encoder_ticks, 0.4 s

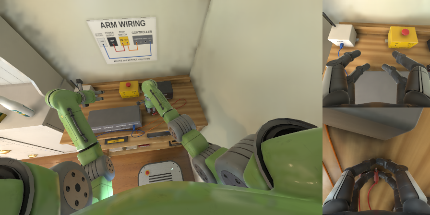R joints -23 10 57 26 42 -112 43, 540 21 17, -3 9 -100, 96 27 0, 0, tips 18 -7 146, 18 6 146, -18 11 147, -18 -12 147. L joints 23 -32 83 72 46 -101 102, 564 331 218, 67 0 -75, 0 -100 0, 72, tips 18 44 147, 18 -44 147, -18 -23 147, -18 23 147. Torso joints 704. Base. Camera 101 -8 737, 53 -8 -85, -14 -99 0
1790,2160,2695,2340,2525,777,2542,0,18,-7,146,18,6,146,-18,11,147,-18,-12,147,2308,1689,2992,2862,2574,902,3212,72,18,44,147,18,-44,147,-18,-23,147,-18,23,147,704,0,0,2048

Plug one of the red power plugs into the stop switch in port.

1791,2153,2722,2337,2539,752,2556,0,18,-6,145,18,4,145,-18,4,144,-18,-5,144,2308,1688,2992,2863,2574,901,3212,73,18,44,147,18,-44,147,-18,-23,147,-18,23,147,704,0,0,2048
